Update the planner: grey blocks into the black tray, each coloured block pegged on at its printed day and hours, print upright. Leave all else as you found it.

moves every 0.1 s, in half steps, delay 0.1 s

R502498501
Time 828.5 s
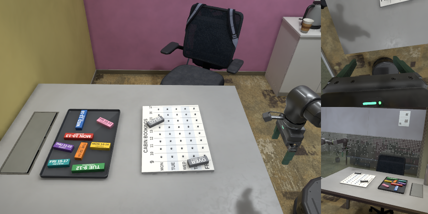C541 R612681398500600500506500600110e704634408

R502496501
R503488502e500490500
R503476502e500478500
R502466501e500468500
R502460501e498462499
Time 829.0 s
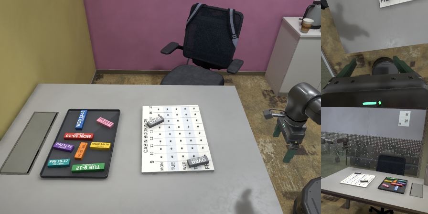C541 R612676398500600500506500600110e704630408

R502452501e498460499
R503444502e497462500
R502450501e497462500
R502456501e498460499
R502460501e500460500
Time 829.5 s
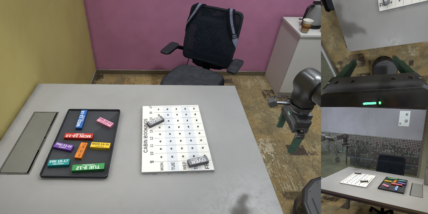C541 R612663398500600500506500600110e703618408

R503458502e500460500
R503460502e500460500
R502458501e498460499
R502456501e498460499
R502454501e498460499
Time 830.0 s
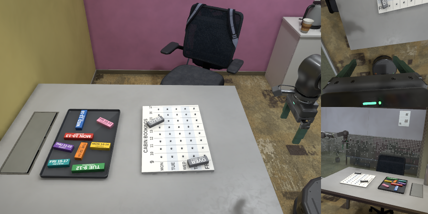C541 R612651398500600500506500600110e703607408

R503456502e500460500
R503460502e500460500
R502460501e500460500
R502456501e498460499
R503456500e498460499
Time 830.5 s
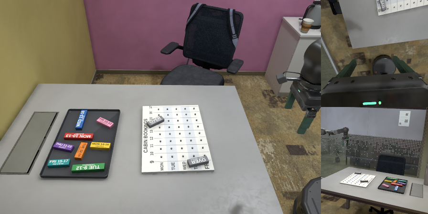C541 R612640398500600500506500600110e703595408

R504456501e500460500
R503458502e500460500
R503458502e497460500
R502460501e497460500
R502466501e500458500
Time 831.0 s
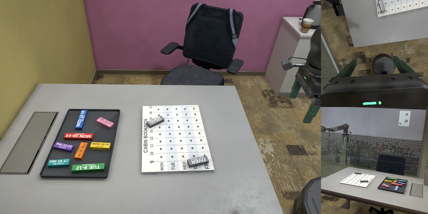C541 R612629398500600500506500600110e703583408

R502476501e500468500
R503486502e500484500
hold
hold
hold
B503500500
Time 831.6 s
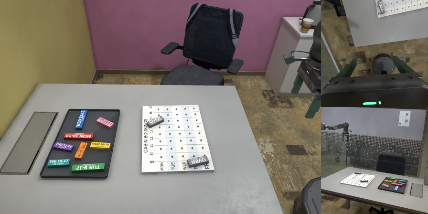C541 R612626398500600500506500600110e704579408

B509500501
B517499501
B524499501
B530499502
B535499503
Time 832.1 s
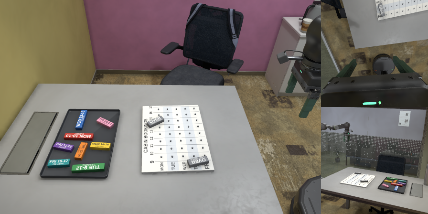C541 R604626398500600500506500600110e693579409

B541499503
B546499503
B551499503
B556499504
B560499504
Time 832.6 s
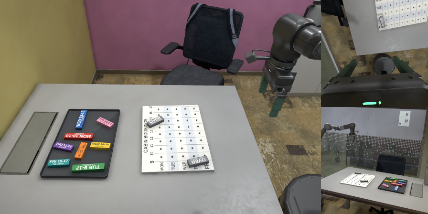C541 R580626399500600500505500600110e667579411

B563498505
B566498505
B568498505
B570499504
B571499505
